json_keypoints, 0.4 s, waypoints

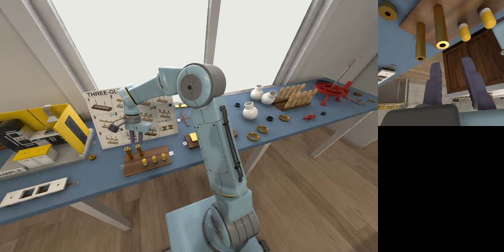R 449 276 988, -37 21 -91, -50 -87 0, 27. Base. Camera 18 159 1430, 69 -23 -69, -32 -95 0
{"arm": {"points": [492.8, 250.4, 1096.8, 460.5, 295.8, 988.0, 437.1, 255.4, 988.1]}, "base": [0.0, 0.0, 0.000]}

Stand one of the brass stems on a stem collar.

{"arm": {"points": [495.1, 254.0, 1093.4, 463.2, 300.0, 984.7, 439.6, 259.7, 984.6]}}
